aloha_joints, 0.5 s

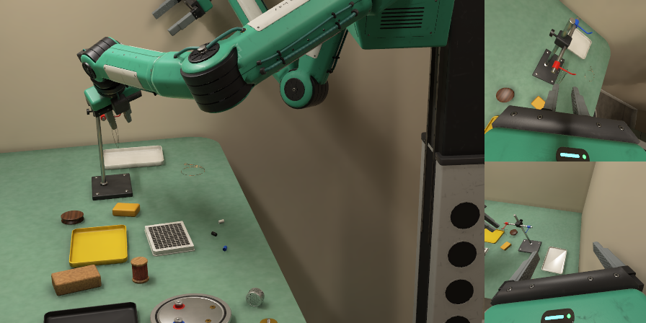R joints 16 0 36 127 34 -99 131, 547 -399 1201, 80 22 -55, 39 -90 20, 110. L joints 62 21 -77 78 -91 59 -15, 638 -36 1054, -2 -59 -81, -88 -37 29, 26. Torso joints 870. Camera 403 1699 1610, -2 -93 -36, -100 3 -3
[1.088, 0.369, -1.350, 1.355, -1.586, 1.030, -0.268, 0.24, 0.277, 0.005, 0.635, 2.220, 0.594, -1.731, 2.283, 1.00, 0.870]

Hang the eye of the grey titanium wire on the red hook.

[1.162, 0.494, -1.296, 1.478, -1.515, 1.130, -0.246, 0.24, 0.278, 0.005, 0.635, 2.219, 0.594, -1.731, 2.283, 1.00, 0.870]
